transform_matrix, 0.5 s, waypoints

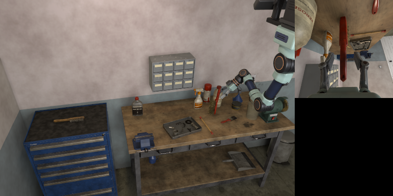R 418 139 184, 8 70 -71, -99 10 -1, 58. Base. Camera -1048 954 1146, 84 -13 -53, -17 -99 -2
matrix: -0.064 -0.995 0.077 0.418 -0.710 0.100 0.697 0.139 -0.701 -0.010 -0.713 0.184; gripper: 0.058
base: 0.000 0.000 0.000

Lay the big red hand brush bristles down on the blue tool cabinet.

matrix: -0.071 -0.995 0.071 0.420 -0.706 0.100 0.701 0.160 -0.705 -0.001 -0.709 0.162
